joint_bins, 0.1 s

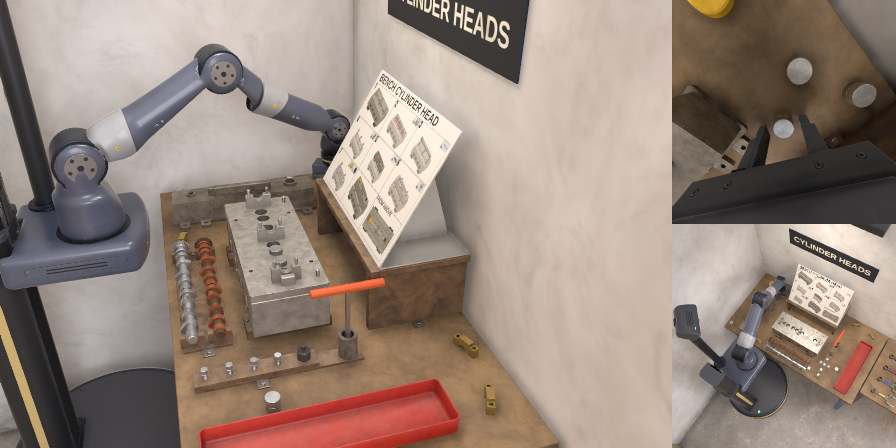R joints -10 69 48 0 62 -51, 667 104 5, 0 0 -100, 87 -49 0, 44. Torso joints 545. Base. Camera 290 -1362 793, 22 84 -49, 97 -26 -1

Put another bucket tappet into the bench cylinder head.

128 128 128 128 128 128 40 128 128 128 128
